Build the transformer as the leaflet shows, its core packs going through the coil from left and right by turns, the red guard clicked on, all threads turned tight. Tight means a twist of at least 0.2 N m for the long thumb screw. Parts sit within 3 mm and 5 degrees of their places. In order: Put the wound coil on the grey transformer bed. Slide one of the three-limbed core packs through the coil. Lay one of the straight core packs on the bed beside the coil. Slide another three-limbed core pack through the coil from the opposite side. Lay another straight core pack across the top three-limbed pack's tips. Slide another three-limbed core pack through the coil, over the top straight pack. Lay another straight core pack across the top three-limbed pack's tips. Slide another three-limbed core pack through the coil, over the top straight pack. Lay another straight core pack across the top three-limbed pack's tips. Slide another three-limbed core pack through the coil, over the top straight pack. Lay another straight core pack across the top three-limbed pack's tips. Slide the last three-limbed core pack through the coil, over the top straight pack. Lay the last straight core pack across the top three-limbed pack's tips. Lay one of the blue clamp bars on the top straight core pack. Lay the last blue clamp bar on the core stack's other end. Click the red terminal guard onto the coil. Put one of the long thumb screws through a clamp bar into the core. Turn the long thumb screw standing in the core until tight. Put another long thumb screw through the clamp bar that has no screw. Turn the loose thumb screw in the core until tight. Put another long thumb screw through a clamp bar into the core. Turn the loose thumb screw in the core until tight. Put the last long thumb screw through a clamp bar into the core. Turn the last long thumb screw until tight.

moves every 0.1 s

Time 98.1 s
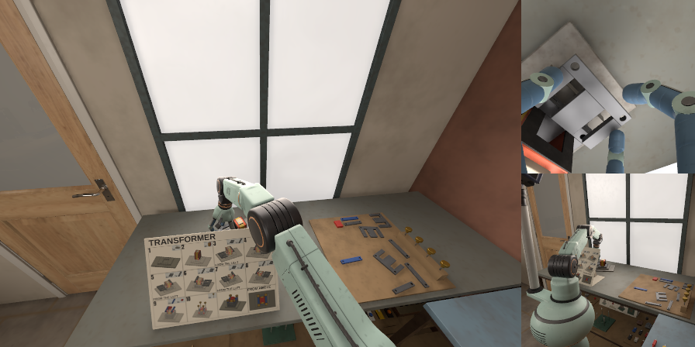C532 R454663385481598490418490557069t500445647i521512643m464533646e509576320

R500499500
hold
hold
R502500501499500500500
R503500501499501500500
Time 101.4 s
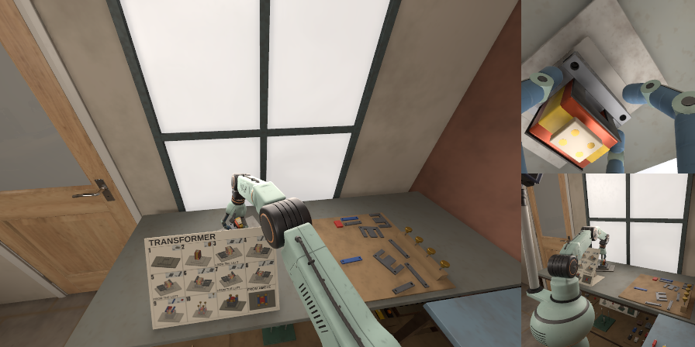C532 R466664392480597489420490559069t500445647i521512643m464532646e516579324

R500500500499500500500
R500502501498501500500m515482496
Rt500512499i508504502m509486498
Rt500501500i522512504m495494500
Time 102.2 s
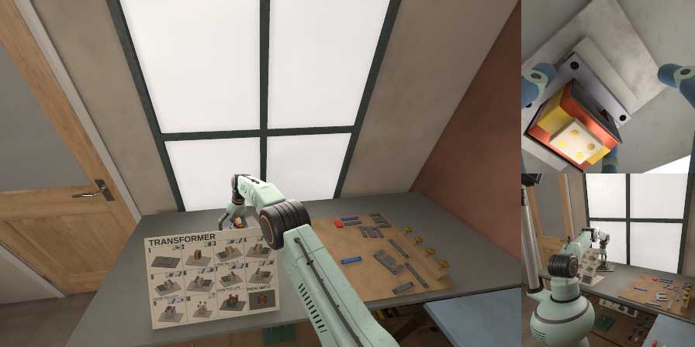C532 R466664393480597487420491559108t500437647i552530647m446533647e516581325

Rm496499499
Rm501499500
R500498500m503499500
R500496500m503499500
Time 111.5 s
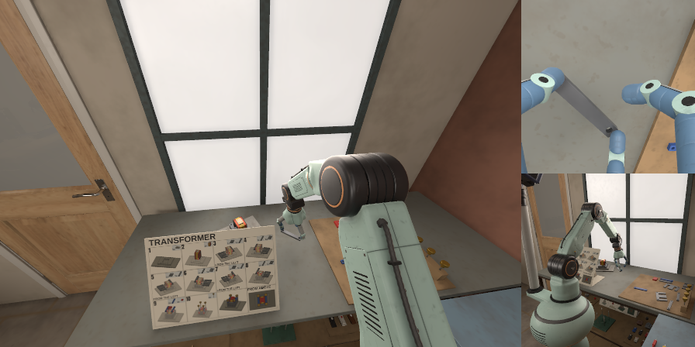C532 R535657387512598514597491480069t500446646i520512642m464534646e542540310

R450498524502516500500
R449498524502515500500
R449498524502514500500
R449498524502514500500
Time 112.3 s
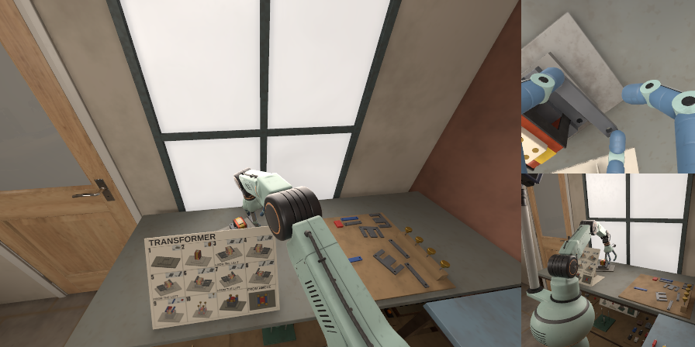C532 R493658403518598512583491444069t500446646i520512642m464534646e519568321

R478513502
R487513498
R493508498
hold
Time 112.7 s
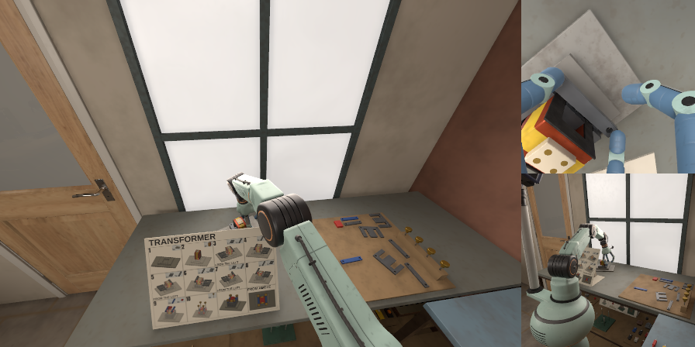C532 R487663403518598512582492443068t500446646i520512642m464534646e514574322

hold
hold
R500500499500501500500
R499501498501502499500
R498501498501502498500
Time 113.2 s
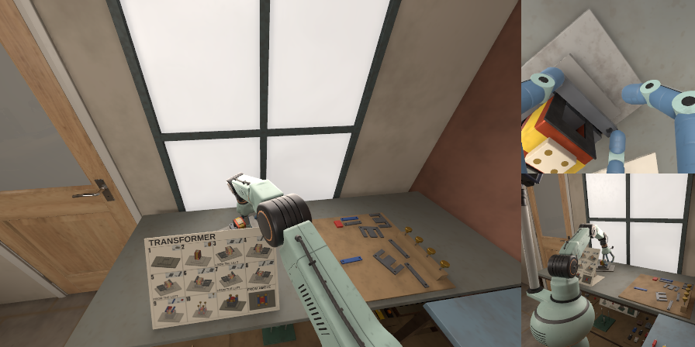C532 R487663403518598512581492442068t500446646i520512642m464534646e514574322

R497501497501502497500
R497501498
R497501498501500499500
hold
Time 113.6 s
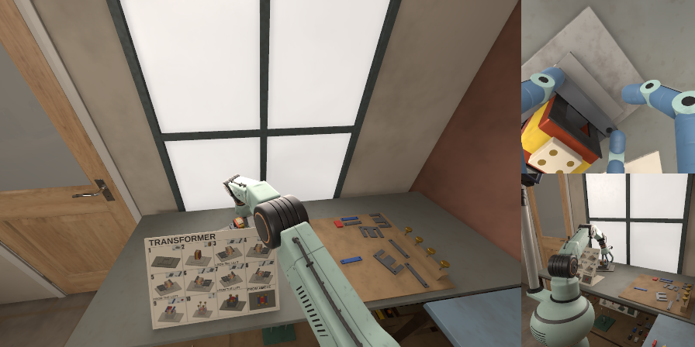C532 R486663402522597514580490440068t500446646i520512642m464534646e512574321

hold
R500500500
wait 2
R500500500
R500501500499500500500
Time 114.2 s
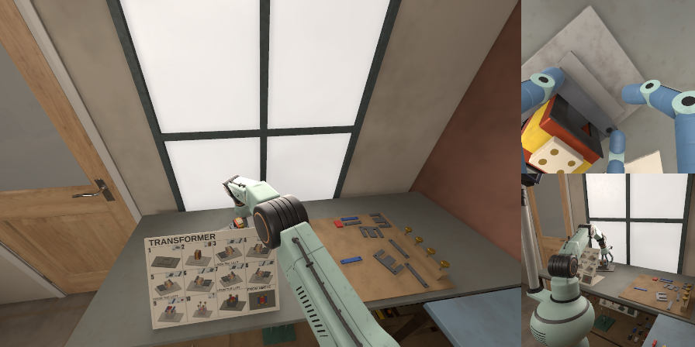C532 R486663402522597514580491440068t500446646i520512642m464534646e512574321

hold
R500502500i501500500m515481496
Rt500511500i508505503m509485498
Rt500500501i522513505m496492501
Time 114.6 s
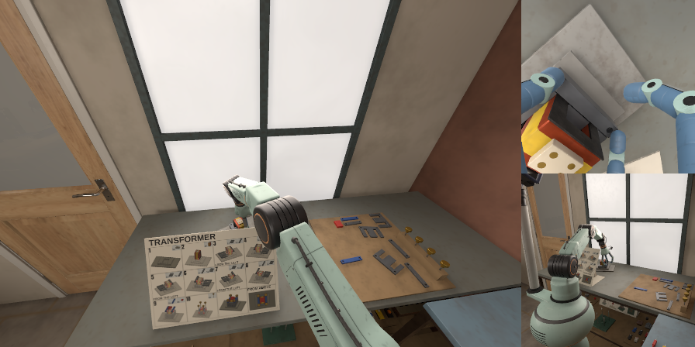C532 R486664402522597513580490440070t500446646i522512643m464534646e512575322

Rt500493500i530518504m485498501
Rt500492500i525515501m483500500
Rt500492499m483501499
Rt500496500m487501499
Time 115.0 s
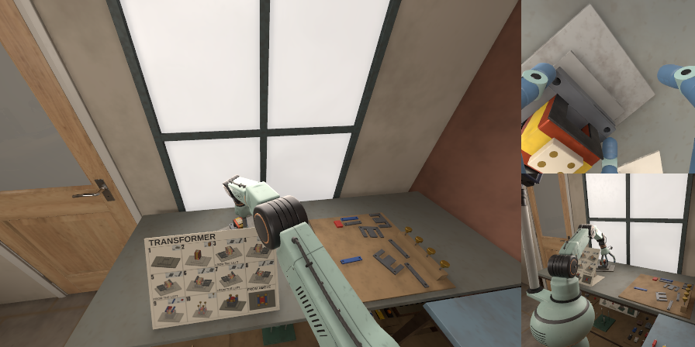C532 R486664402522597513580490440105t500438647i551530647m448532647e512575322

Rm491499499
Rt500501500m500499500
Rm504499500
hold
R500498500
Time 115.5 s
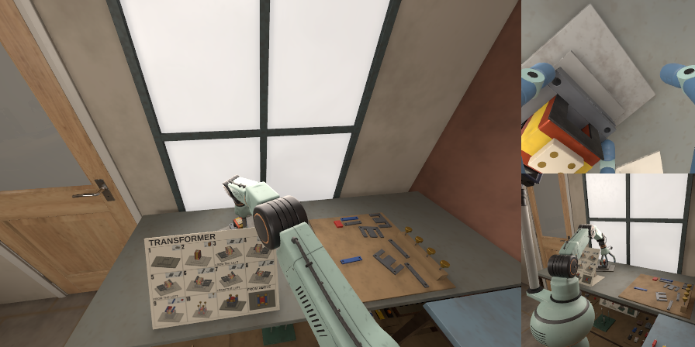C532 R486664402522597513580490440109t500438646i553531646m444532646e512575322

R500496500m502499500
R500493500
R500490499
R500488499
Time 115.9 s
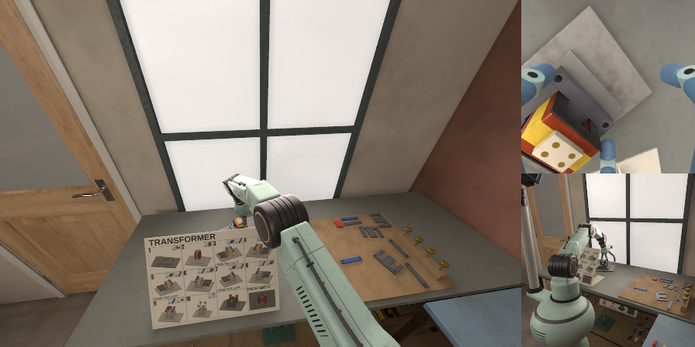C532 R486661402522597513580490440108t500438646i553531646m446531646e512573321

R500488500
R500491501
R500497500
hold
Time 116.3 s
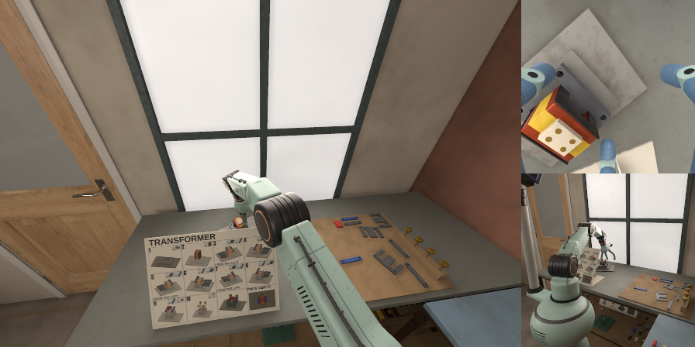C532 R486658402522597513580490440108t500438646i553531646m446531646e513572320

hold
R503492500
R509484500
R521484500499497500500
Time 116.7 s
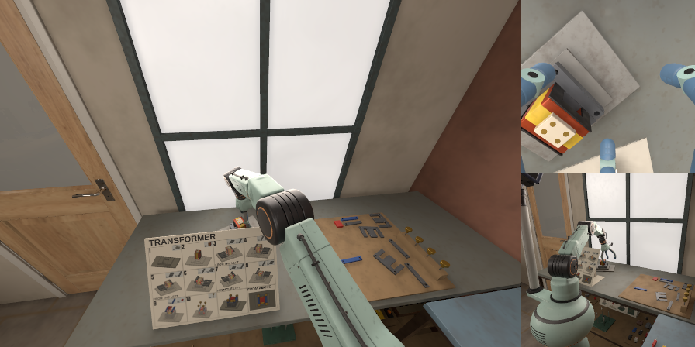C532 R489653402522597513580490441108t500438646i553531646m446531646e514569320

R532489501499495500500
R543495502499493501500
R551499501499492501500
R555502500498490500500
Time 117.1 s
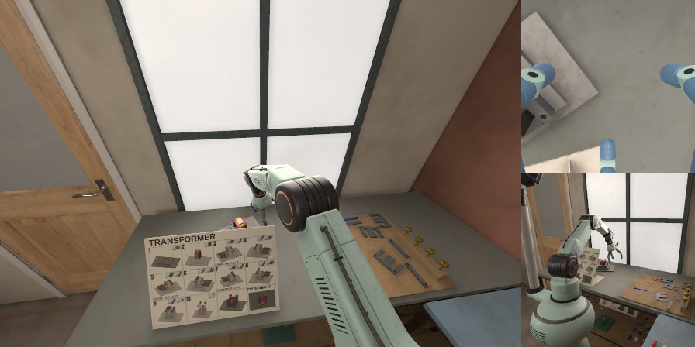C532 R508652403519597514586490451108t500438646i553531646m446531646e524558319

R555503501498489500500
R555503501499489501500
R555503501499488501500
R556503501498487500500
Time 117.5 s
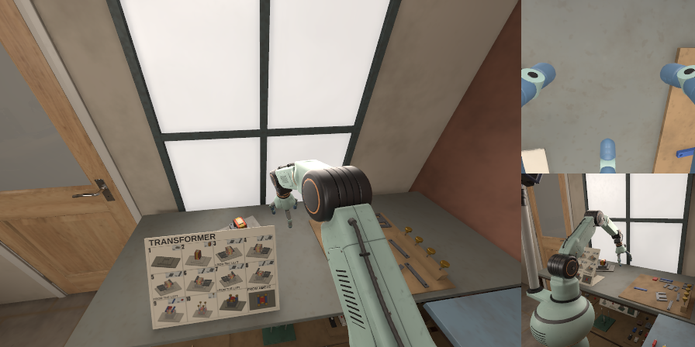C532 R533653404516598515594490468108t500438646i553531646m446531646e537551319

R555503501498487500500
R554504501499487500500
R555504501499486500500
R555503501499486501500
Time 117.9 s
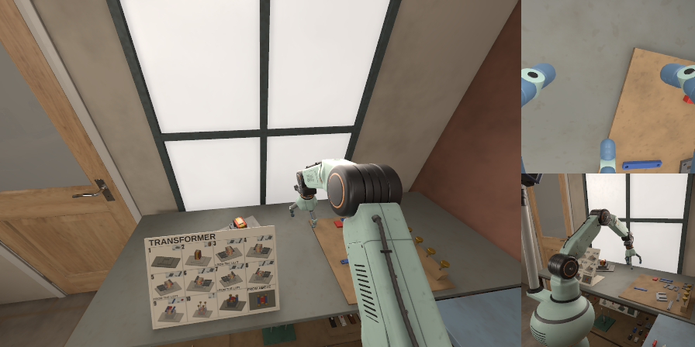C532 R554655404513598516598490485108t500438646i553531646m446531646e550550319

R556503501499486501500
R555504501500487500500
R554504502500487500500
R554503501500486500500
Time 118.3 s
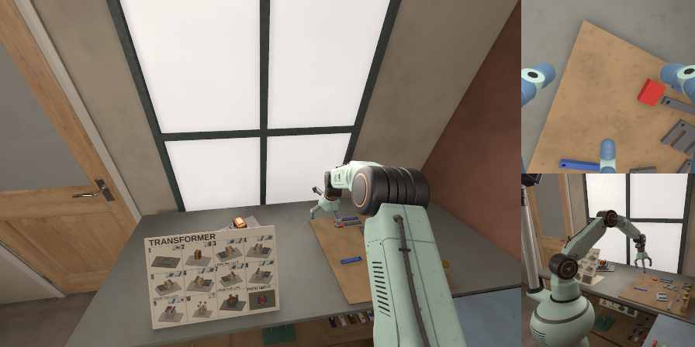C532 R579656406508598518599490506108t500438646i553531646m446531646e563551319

R554503501500486500500
R555503501500487500500
R556504501500488500500
R555504502500488499500
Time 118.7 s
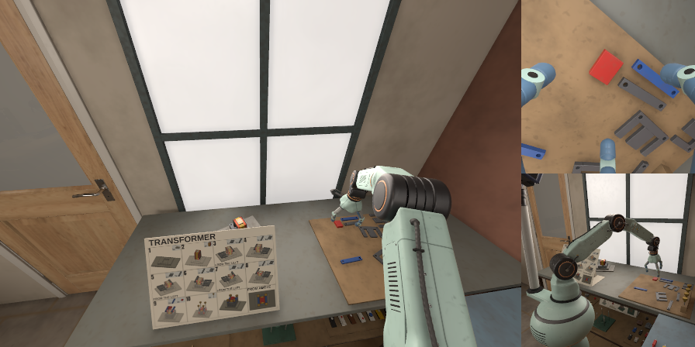C532 R603657407504598519596491526108t500438646i553531646m446531646e577557320

R555504502501488499500
R552503501501490500500
R549503501501491500500
R542503501501493499500
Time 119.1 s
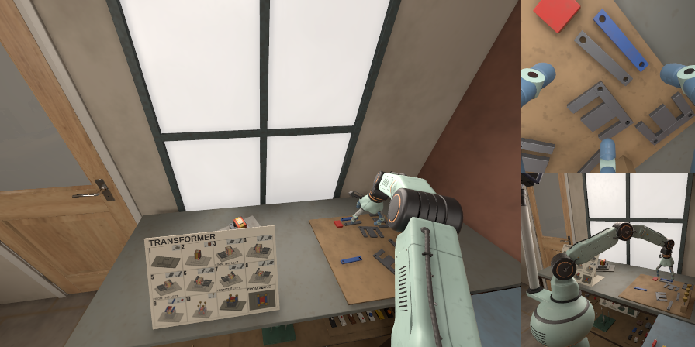C532 R629659408501598520590490543108t500438646i553531646m446531646e590568321

R536503501500495499500
R527502501500496500500
R519502501
R510501500501499500500
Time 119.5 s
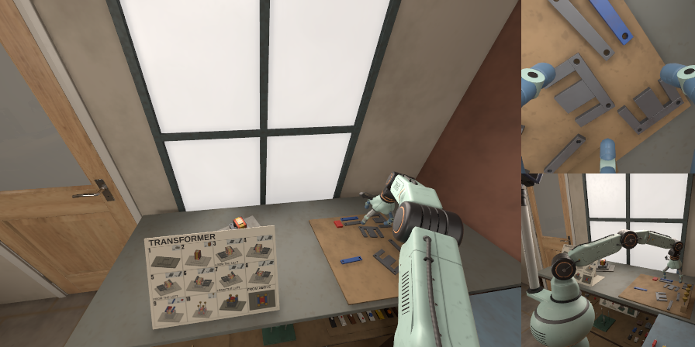C532 R639660408500598521588490547108t500438646i553531646m446531646e597579321

hold
hold
hold
R499506500
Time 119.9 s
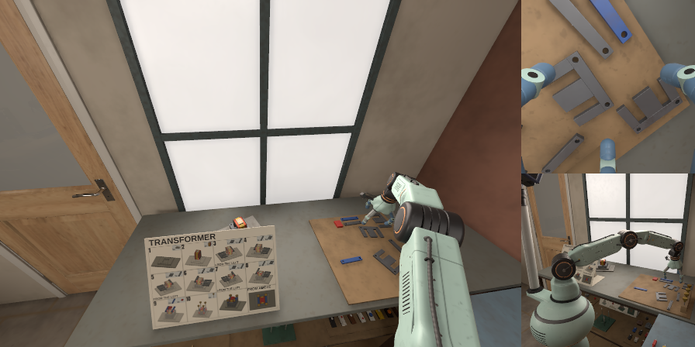C532 R639660408500598521587490547108t500438646i553531646m446531646e598579321

R499513500
R499518500
R499519500500499499500
R499517500
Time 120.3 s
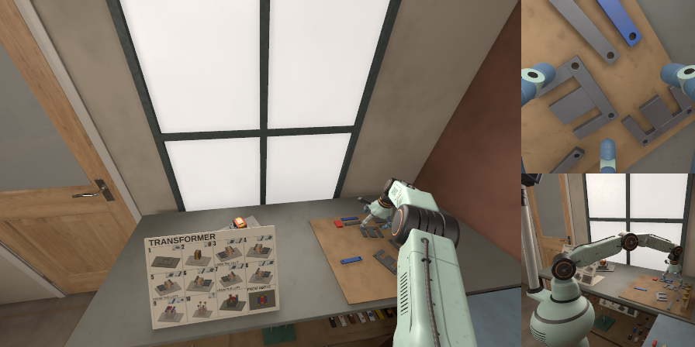C532 R639668408501598521587489548108t500438646i553531646m446531646e598582322

R499515499
R500511500
R500508500t500506500i494496500m507497500
R500505500t500512500i489493500m512494500
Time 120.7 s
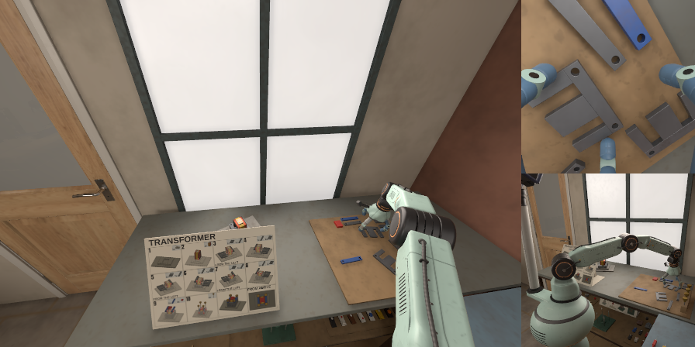C532 R639672408501598521587489548102t500440646i550529646m449530646e598584322

Ri489493500m512494500
Rt500510500i489494500m511493500
Rt500502501i490494501m500499501
Rt500501501i494497500m508494501
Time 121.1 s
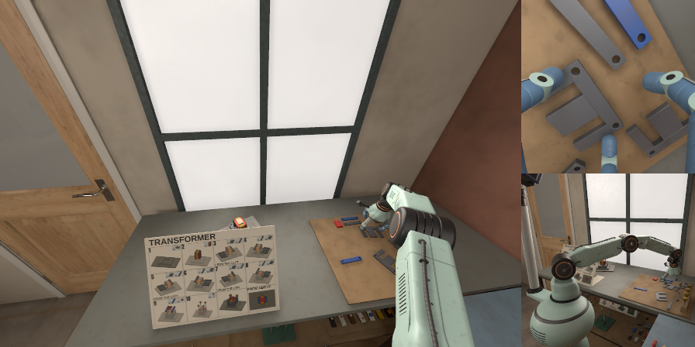C532 R639672408501598521587489548086t500446647i537521647m453529646e598584323

Rt500507500i490494498m516489499
Rt500513499i485492496m523485497
Ri487493496
R500502500500500500500i493496498m519484496
